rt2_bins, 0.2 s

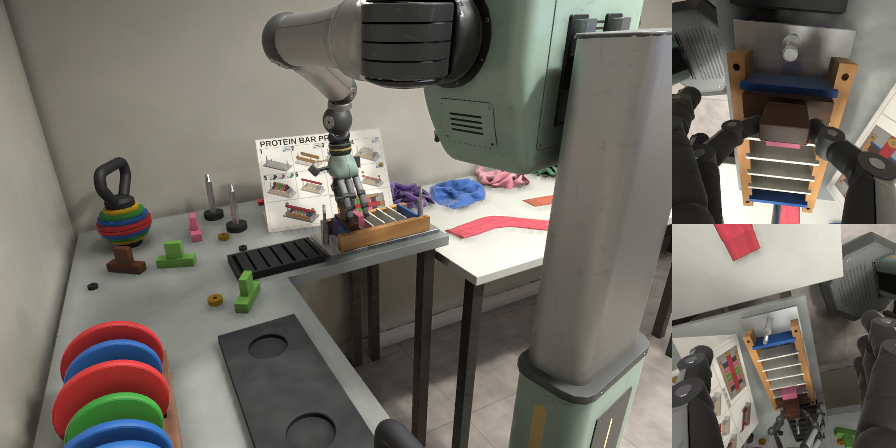R 450 -299 261, 0 1 -100, -94 35 0, 126, tips 0 -75 145, 23 74 147, 0 74 147, -23 74 147. L 557 -8 114, -7 -1 -100, 98 -19 -7, 35, tips 0 28 144, 23 -77 145, 0 -25 146, -23 -78 145. Base. Camera -369 655 548, 76 -52 -39, -58 -82 -4

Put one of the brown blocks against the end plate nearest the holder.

0 128 128 128 128 128 128 0 128 128 128 128 128 128 128 128 128 128 128 128 128 128 114 128 128 128 214 128 128 128 128 128 128 128 128 128 128 128 128 128 128 128
